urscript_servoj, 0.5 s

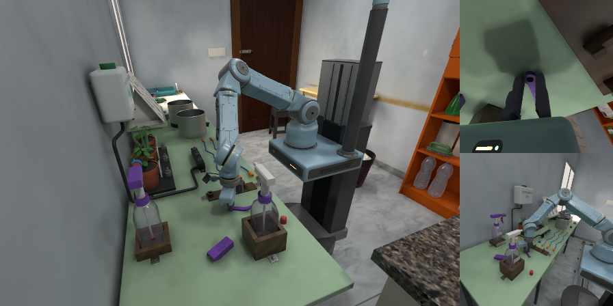R joints -2 58 43 97 -67 56 -94, 530 267 18, -1 -1 -100, -52 -86 1, 20. Torso joints 495. Camera 715 845 523, -28 -85 -45, -94 33 -4
servoj([-0.0387, 1.0208, 0.7538, 1.6976, -1.1664, 0.9689, -1.6360])
rq_move(186)
set_torso([0.495])

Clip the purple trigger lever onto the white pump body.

servoj([-0.0041, 0.9593, 0.7934, 1.7146, -1.1045, 0.9756, -1.5876])
rq_move(254)
